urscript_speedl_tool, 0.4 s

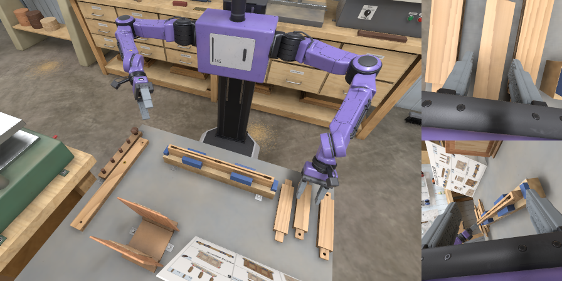R -246 548 592, 31 45 -84, -38 87 33, 94. L 335 693 309, -15 90 -40, -93 0 36, 52. Base. Camera 752, 0 78 63, 100 1 0

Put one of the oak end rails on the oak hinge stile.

speedl(in_tool([0.000, 0.000, 0.000, 0.00, 0.00, 0.00]), a=5) # right
rq_move(0) # right
speedl(in_tool([-0.003, 0.000, 0.070, 0.01, 0.00, -0.01]), a=5) # left
rq_move(114) # left
set_base([0.000, 0.000, 0.000])
